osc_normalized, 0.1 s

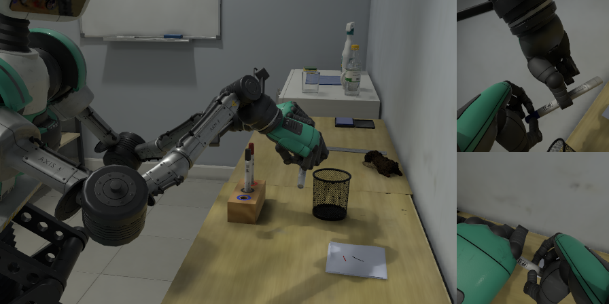R 661 -25 903, 17 39 -90, 95 -31 5, 1, tips 17 35 106, 19 57 108, 7 45 63, -10 43 56, -22 42 51. L 680 24 934, 77 -11 -63, -52 47 -71, 1, tips 18 -35 106, 19 -57 107, 7 -44 71, -10 -40 64, -21 -39 57. Base. Camera 473 -1024 1259, 3 95 -31, 100 -3 0

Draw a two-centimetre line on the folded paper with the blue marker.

[0.000, 0.000, 0.000, 0.000, 0.000, 0.000, 1.00, 0.000, 0.000, 0.000, 0.000, 0.000, 0.000, 0.000, 0.000, 0.000, 0.000, 0.000, 0.000, 0.000, 0.000, 0.000, 0.000, 0.000, 0.000, -0.026, 0.030, -0.041, 1.00, 0.003, -0.006, -0.005, 0.006, 0.010, 0.001, 0.000, 0.000, -0.006, 0.000, 0.000, 0.000, 0.000, 0.000, 0.000, 0.000, 0.000, 0.000]
